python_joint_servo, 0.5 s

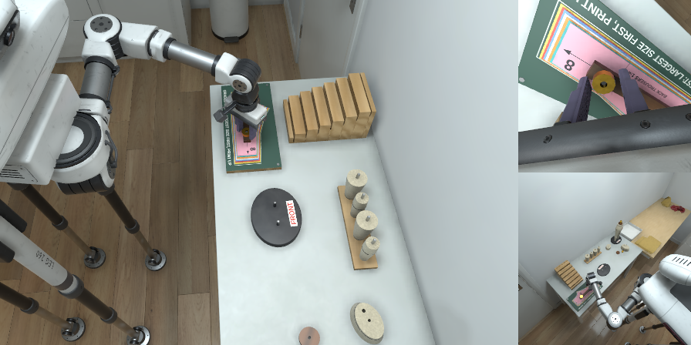R joints -102 96 93 119 86 85 106, 549 291 57, -1 1 -100, -84 54 1, 37. Torso joints 615. Base. Camera 639 -430 1010, -4 52 -85, 100 8 1
arm.servo_j([-1.787, 1.678, 1.620, 2.082, 1.505, 1.486, 1.857])
arm.gripper.move(0.037)
torso.move(0.615)
base.move(0.000, 0.000, 0.000)

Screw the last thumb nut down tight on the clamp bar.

arm.servo_j([-1.790, 1.705, 1.633, 2.082, 1.483, 1.456, 0.704])
